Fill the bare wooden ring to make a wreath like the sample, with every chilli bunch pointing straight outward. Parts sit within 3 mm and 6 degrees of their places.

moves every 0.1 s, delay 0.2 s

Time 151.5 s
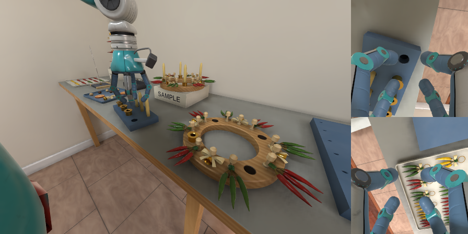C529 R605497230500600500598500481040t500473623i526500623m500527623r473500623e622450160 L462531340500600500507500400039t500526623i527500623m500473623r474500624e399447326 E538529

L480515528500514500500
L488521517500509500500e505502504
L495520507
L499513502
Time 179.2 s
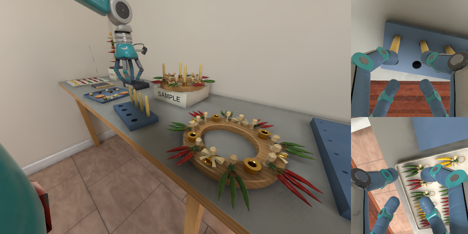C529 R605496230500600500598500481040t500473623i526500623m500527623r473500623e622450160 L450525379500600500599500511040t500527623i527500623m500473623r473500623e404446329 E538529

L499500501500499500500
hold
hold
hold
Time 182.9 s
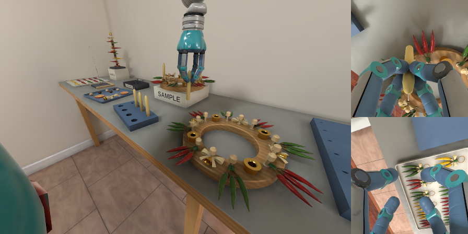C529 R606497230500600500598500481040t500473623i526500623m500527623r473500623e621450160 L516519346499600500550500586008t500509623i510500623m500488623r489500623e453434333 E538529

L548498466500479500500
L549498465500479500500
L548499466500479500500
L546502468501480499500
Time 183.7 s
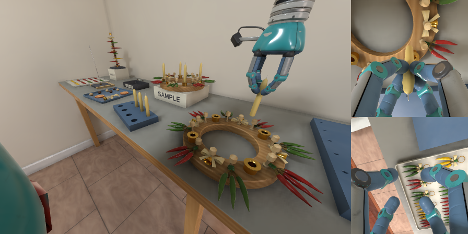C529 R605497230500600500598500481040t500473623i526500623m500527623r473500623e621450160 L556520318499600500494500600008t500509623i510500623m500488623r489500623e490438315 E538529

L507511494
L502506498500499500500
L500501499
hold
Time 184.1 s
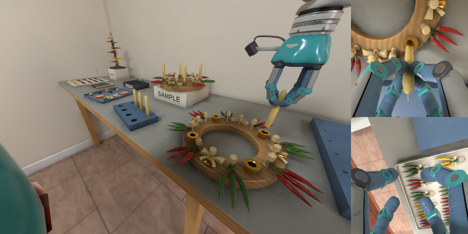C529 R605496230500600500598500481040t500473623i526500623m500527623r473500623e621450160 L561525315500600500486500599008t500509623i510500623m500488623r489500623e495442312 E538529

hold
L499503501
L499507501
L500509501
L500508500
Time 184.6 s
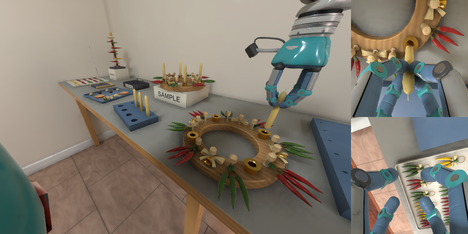C529 R605496230500600500598500481040t500473623i526500623m500527623r473500623e621450160 L561527315500600500486500599008t500509623i510500623m500488623r489500623e496443313 E538529

L499510499t500493496i487499492r513499492
L499512499
L500510500
L500507500i487499493r513499493
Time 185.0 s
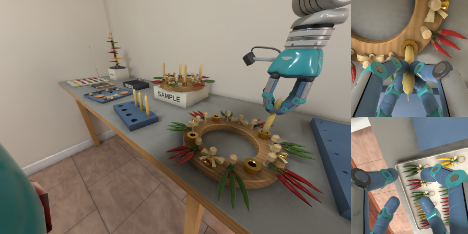C529 R605496230500600500598500481040t500473623i526500623m500527623r473500623e621450160 L561532315500600500486500599008t500509623i510500623m500488623r489500623e497446313 E538529

hold
Li487499493r513499493
Li487499493r513499493
Li487499493r513499493
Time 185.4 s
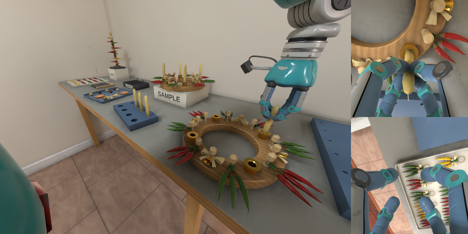C529 R605496230500600500598500481040t500473623i526500623m500527623r473500623e621450160 L561535315500600500486500599008t500509623i510500623m500488623r489500623e497447313 E538529

Lt500494497i490499495m500510495r510499495
L499499499t500498499i497500498m500504498r504500498
Lt500501500i501500500m500499500r499500500
Lt500502500i502500500m500498500r498500500
L500493500t500503500i503500500m500497500r497500500
L499473500t500504500i504500500m500496500r496500500
L496454500t500512500i512500500m500489500r488500500
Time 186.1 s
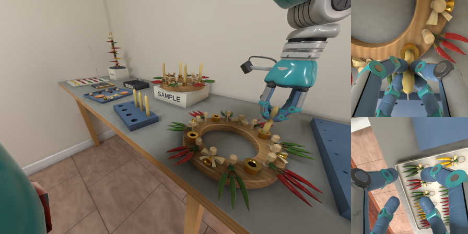C529 R605496230500600500598500481040t500473623i526500623m500527623r473500623e621450160 L561534315500600500486500599013t500512623i513500623m500485623r487500623e497447313 E538529

L482457505t500513500i513500500m500489500r488500500
L466472512r490500500
L454485518t500505500
L447492520
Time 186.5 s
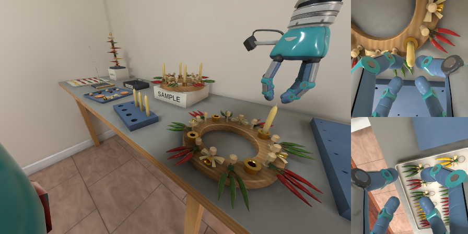C529 R605497230500600500598500481040t500473623i526500623m500527623r473500623e621450160 L554518318500600500486500599036t500524623i524500623m500475623r476500623e488435316 E538529

L444496520
L443499520
L443501520
L443501520
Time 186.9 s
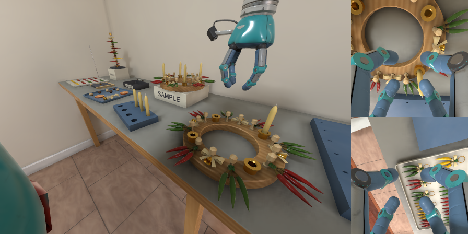C529 R605497230500600500598500481040t500473623i526500623m500527623r473500623e621450160 L533516326500600500486500599039t500526623i527500623m500473623r473500623e467427324 E538529

L444500520e447501512
L444500520e442509513
L444502521e440515510
L445503520e440519506
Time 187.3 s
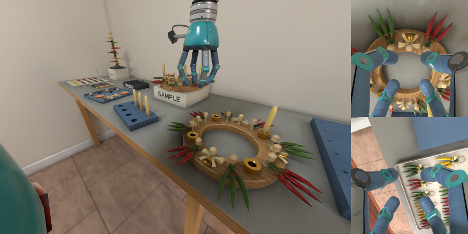C529 R605496230500600500598500481040t500473623i526500623m500527623r473500623e621450160 L509517335500600500487500599039t500526623i527500623m500473623r473500623e443427330 E538529

L447505519e445518501
L451507518e451518497
L459510514e461518496
L469512511
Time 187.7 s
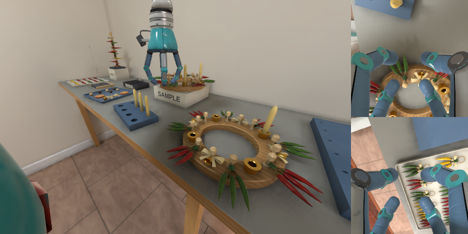C529 R606496230500600500598500481040t500473623i526500623m500527623r473500623e622450160 L483520345500600500486500599039t500526623i527500623m500473623r473500623e419435331 E538529

L482512507
L491511503
L496506501
hold
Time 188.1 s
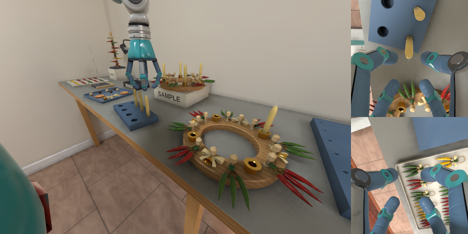C529 R605496230500600500598500481040t500473623i526500623m500527623r473500623e622450160 L474525348500600500487500599039t500526623i527500623m500473623r473500623e412440330 E538529

hold
hold
hold
L501504499t500496500i496500500m500504500r504500500
L502509499i495500500m500505500r505500500
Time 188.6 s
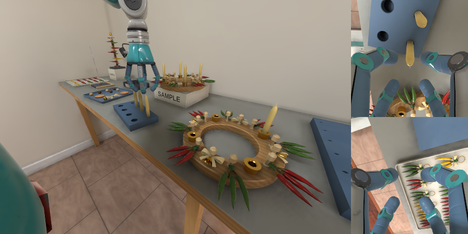C529 R605496230500600500598500481040t500473623i526500623m500527623r473500623e621450160 L473526349500600500486500599039t500526623i527500623m500473623r473500623e411440330 E538529

L501513499t500496500i495500500m500505500r505500500
L500515499t500496500i495500500m500505500r505500500
L500517499t500496500i495500500m500505500r505500500
L500518500t500496500i495500500m500505500r505500500e502512506
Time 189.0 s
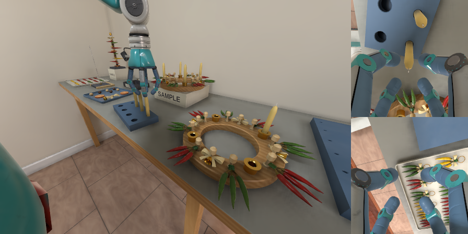C529 R605496230500600500598500481040t500473623i526500623m500527623r473500623e621450160 L474532348500600500486500599029t500521623i522500623m500478623r478500623e414442332 E538529

L500513500500500499500t500496500i495500500m500506500r505500500
L499508500t500496500i494500500m500506500r505500500
Lt500496500i494500500m500506500r506500500
Lt500496501i494500500m500506500r506500500
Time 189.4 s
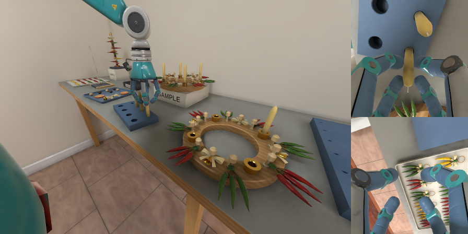C529 R605497230500600500598500481040t500473623i526500623m500527623r473500623e622450160 L474538348500600500486500599020t500517623i517500623m500484624r483500623e415445334 E538529

Lt500496500i494500499m500506499r506500499
Lt500495500i494500499m500506499r506500499
Lt500498499i496500498m500503498r504500498
Lt500495497i491500495m500508495r509500495
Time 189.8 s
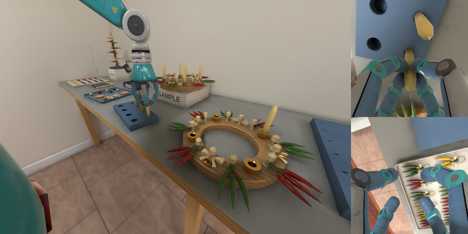C529 R605497230500600500598500481040t500473623i526500623m500527623r473500623e621450160 L474539349500600500486500599010t500513624i512500624m500489624r488500624e415446334 E538529

L500495499t500491495i487500492m500513492r513500492
L500475499t500490495i485500492m500514492r515500492
L502456497i486500492r514500492
L512456486500501500500t500491495m500513493
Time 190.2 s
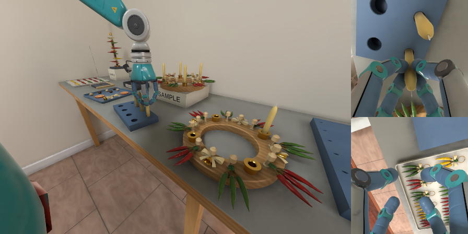C529 R605497230500600500598500481040t500473623i526500623m500527623r473500623e621450160 L474534348500600500487500599008t500512623i510500623m500490623r489500623e413444333 E538529

L526467475500502500500
L538480466500503501500e531484505
L544489459500503501500e543484507
L546494456500503500500e549487506
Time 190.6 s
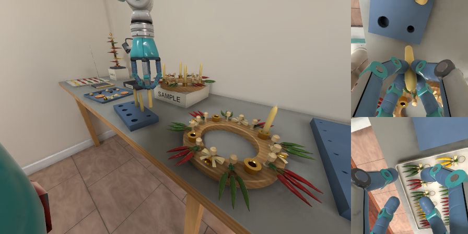C529 R605497230500600500598500481040t500473623i526500623m500527623r473500623e622450160 L482521341500600500489500599008t500512623i510500623m500490623r489500623e418438332 E538529

L546496456500504500500e554489503
L546497457500504500500
L547498457500503499500
L547499456500503499500
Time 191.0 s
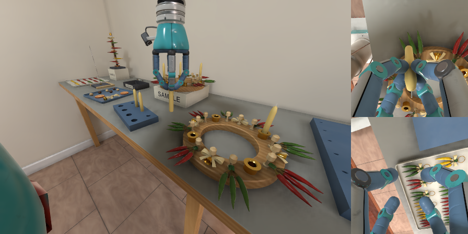C529 R605496230500600500598500481040t500473623i526500623m500527623r473500623e621450160 L504518320499600500495500600008t500512623i510500623m500490623r489500623e441433333 E538529

L546499456500503500500
L545501458500503500500e556499483
L543503461499503499500e552502480
L536507466499503499500
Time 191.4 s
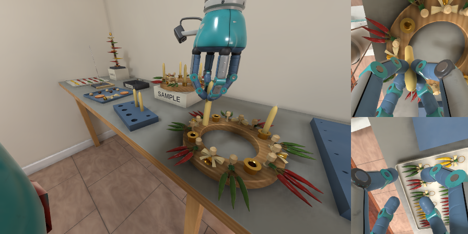C529 R605496230500600500598500481040t500473623i526500623m500527623r473500623e621450160 L525519301499600500499500600008t500512623i510500623m500490623r489500623e467432327 E538529

L527511473500502500500
L516512484
L508511492500501499500
L503506497
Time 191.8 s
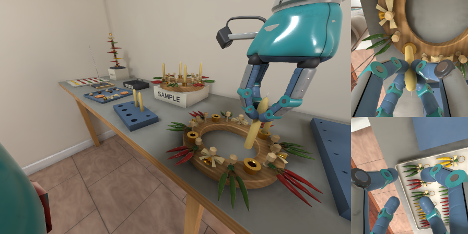C529 R605497230500600500598500481040t500473623i526500623m500527623r473500623e621450160 L537523290499600500502500600008t500512623i510500623m500490623r489500623e482435320 E538529

hold
L499499500
hold
L499499500
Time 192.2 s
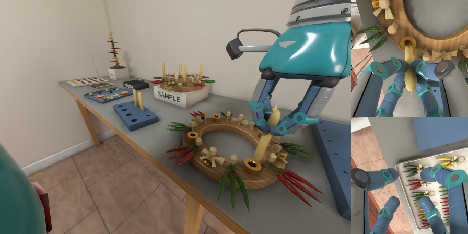C529 R605497230500600500598500481040t500473623i526500623m500527623r473500623e621450160 L538525288500600500503500600008t500512623i510500623m500490623r489500623e484436320 E538529

hold
L499501499501500500500
L498505498504500500500m500512494
L498508497504500500500
L499508497
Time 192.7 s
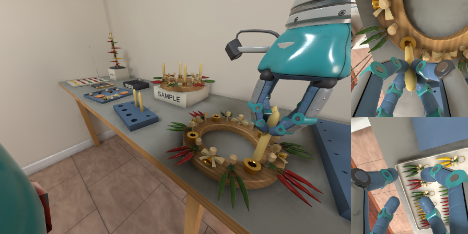C529 R605497230500600500598500481040t500473623i526500623m500527623r473500623e621450160 L538526289500600501503499600008t500512623i510500623m500490623r489500623e485436319 E538529

L500509499
L499511500
L499512500
L500509499
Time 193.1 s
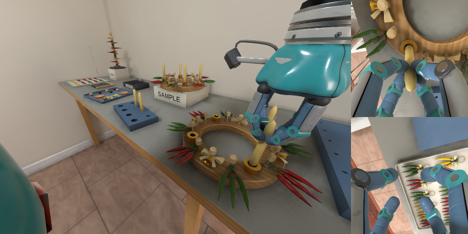C529 R605497230500600500598500481040t500473623i526500623m500527623r473500623e621450160 L538531288500600504503496600008t500512623i510500623m500490623r489500623e487438319 E538529

L500504499
hold
hold
hold
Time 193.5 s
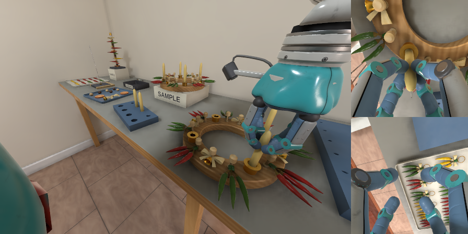C529 R605497230500600500598500481040t500473623i526500623m500527623r473500623e621450160 L538534288500600504503496600008t500512623i510500623m500490623r489500623e488440319 E538529

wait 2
L500500500t500495497i493500496m500506497r507500496
Lt500499500i499500500m500501500r501500500
L499498499t500501500i501500500m500498500r499500500
L499493499t500503500i503500500m500497500r497500500
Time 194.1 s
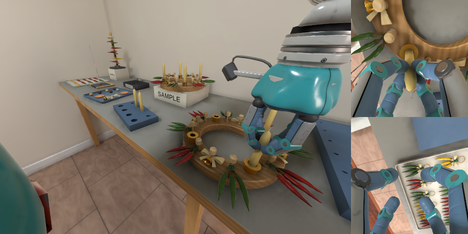C529 R605497230500600500598500481040t500473623i526500623m500527623r473500623e621450160 L538535288500600504503496600009t500512623i511500623m500490623r489500623e488440319 E538529

L499473499t500504499i504500499m500496499r496500499
L498453501t500508500i509500500m500491500r492500500
L488453511t500512500i513500500m500486500r487500500
L476464522t500509500
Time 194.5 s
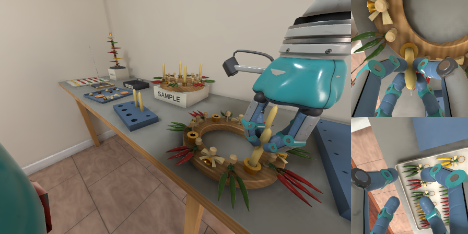C529 R605497230500600500598500481040t500473623i526500623m500527623r473500623e621450160 L538527288500600504503496600016t500516623i514500623m500487623r486500623e484434319 E538529

L465479534500499500500
L458491542499498500500
L454498545
L454501545i501500500e443504516
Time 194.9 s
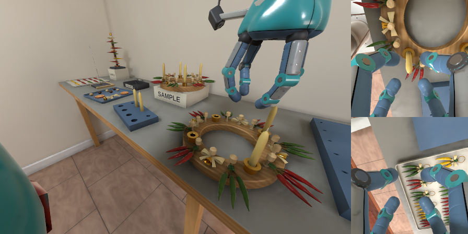C529 R605497230500600500598500481040t500473623i526500623m500527623r473500623e621450160 L526514300501600504502496600038t500526623i525500623m500474623r474500623e464429327 E538529

L455501545500499500500e444505510
L455502545499498500500e445508507
L454503545
L454503545499499501500
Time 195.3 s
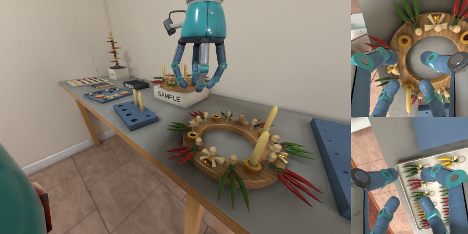C529 R605496230500600500598500481040t500473623i526500623m500527623r473500623e621450160 L504515322501600502500498600039t500526623i527500623m500474623r473500623e439432333 E538529

L455502545
L455502544500499500500
L455503544500498500500
L455503545
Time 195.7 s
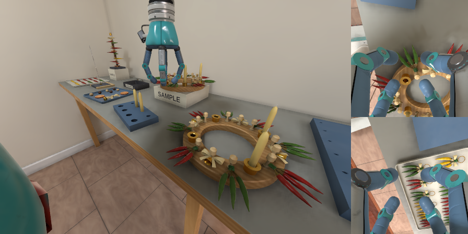C529 R606497230500600500598500481040t500473623i526500623m500527623r473500623e621450160 L487517340500600501499499600039t500526623i527500623m500474623r473500623e417438332 E538529

L457505544500499500500e476508492
L459508541499499500500
L466511534
L473513526500499500500
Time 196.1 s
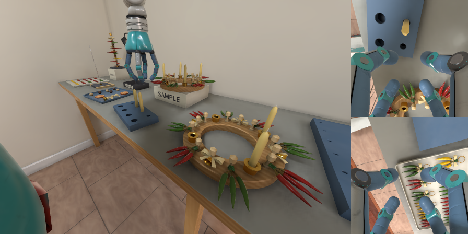C529 R605497230500600500598500481040t500473623i526500623m500527623r473500623e622450160 L467519360500600500496500600039t500526623i527500623m500474623r473500623e406442328 E538529

L484513516
L492512508
L497507503
hold
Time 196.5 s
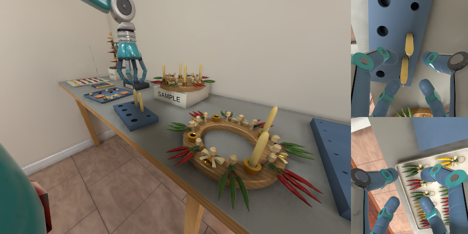C529 R605497230500600500598500481040t500473623i526500623m500527623r473500623e622450160 L457526370500600500495500600039t500526623i527500623m500474623r473500623e404445329 E538529

hold
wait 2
L499503499t500496500i496500500m500504500r504500500
L498508499t500495500i495500500m500505500r505500500
L498513500t500495500i495500500m500505500r505500500
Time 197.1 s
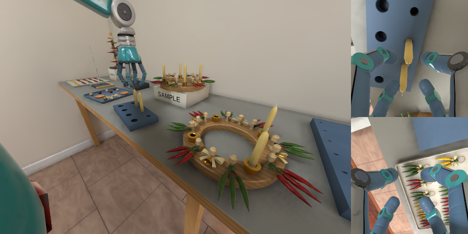C529 R605497230500600500598500481040t500473623i526500623m500527623r473500623e621450160 L457527370500600500495500600039t500526623i527500623m500474623r474500623e404446329 E538529

L499515500t500495500i495500500m500505500r505500500
L500517500t500497499i495500498m500504498r505500498
L500518499t500494497i490500496m500509496r510500496
L500513499t500496500i495500500m500504500r505500500
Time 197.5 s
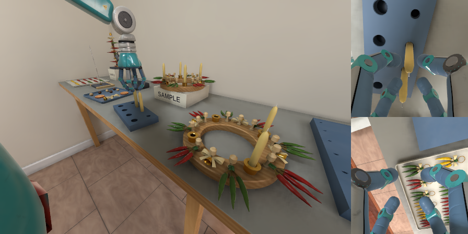C529 R605497230500600500598500481040t500473623i526500623m500527623r473500623e621450160 L456533370500600500495500600027t500520623i521500623m500479623r479500623e406448331 E538529

L499507499i498500502r502500502
L499503500t500499502i499500502m500500502r501500502
Lt500497501i496500501m500503501r504500501
Lt500496500i495500500m500504500r505500500
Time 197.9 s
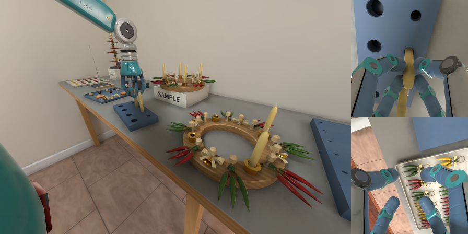C529 R605497230500600500598500481040t500473623i526500623m500527623r473500623e621450160 L456539370500600500495500600018t500515623i515500623m500484623r485500623e407449332 E538529

L500498499t500495500i494500500m500505500r506500500
Lt500495500i494500500m500505500r506500500
Lt500495500i499500499m500501500r501500499
L500495500t500497498i493500496m500505497r507500496
